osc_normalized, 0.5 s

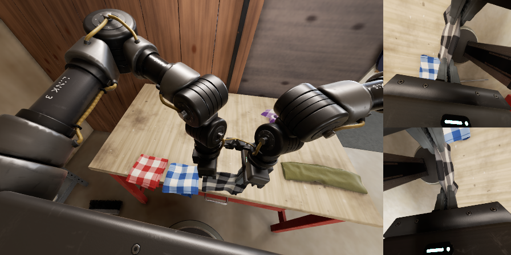R 320 -104 983, -11 16 -98, 99 1 -11, 4. L 319 -13 984, -11 -17 -98, -99 0 11, 4. Base. Camera 126 14 1447, 63 12 -77, 18 -98 0

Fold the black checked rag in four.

[-0.204, -0.008, -0.066, 0.000, 0.097, 0.012, 0.98, -0.197, -0.015, -0.064, 0.006, 0.101, -0.011, 1.00, 0.000, 0.000, 0.000]
